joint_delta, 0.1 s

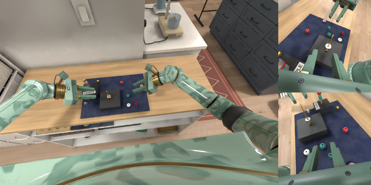R joints 29 26 -44 87 -117 63 -77, 454 -35 85, 14 81 -58, 99 -16 1, 28. L joints 25 53 -43 98 118 -57 128, 427 182 119, 19 -79 -58, -97 -23 -1, 34. Torso joints 449. Base. Camera 101 -9 621, 51 -7 -86, -13 -99 0

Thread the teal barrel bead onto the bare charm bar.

R487484500458502466481500 L460576541545515562519500 B500500500
